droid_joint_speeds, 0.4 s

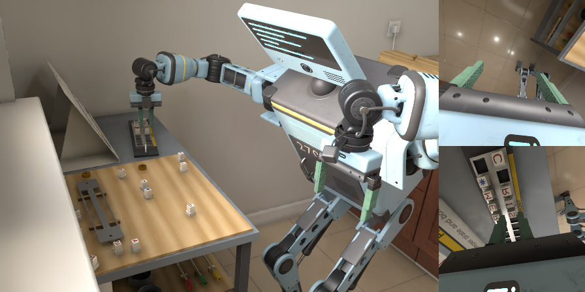R joints 112 92 -70 96 -89 96 -65, 411 -591 61, 2 0 -100, -94 35 -1, 24. L joints 16 127 39 113 128 -90 41, 420 323 229, 0 0 -100, 0 -100 0, 110. Torso joints 288. Base. Camera 1058 786 697, -52 -73 -43, -82 57 3

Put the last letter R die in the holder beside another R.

[0.11, -0.45, 0.04, 0.00, -0.06, 0.16, 0.07, 0.72, -0.02, 0.00, -0.01, 0.01, -0.01, 0.02, 0.00, 0.00, 0.008, 0.000, 0.000, 0.000]
